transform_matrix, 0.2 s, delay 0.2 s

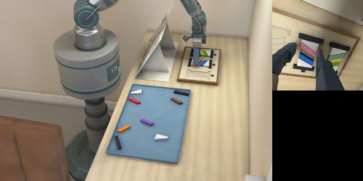R 520 339 835, -1 11 -99, -18 98 11, 62. Base. Camera 959 -1368 1992, -35 70 -63, 91 41 -5
matrix: -0.984 -0.179 -0.013 0.520 -0.179 0.978 0.110 0.339 -0.007 0.111 -0.994 0.835; gripper: 0.062
base: 0.000 0.000 0.000

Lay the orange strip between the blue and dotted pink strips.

matrix: -0.989 -0.149 -0.010 0.532 -0.149 0.983 0.109 0.273 -0.006 0.109 -0.994 0.850
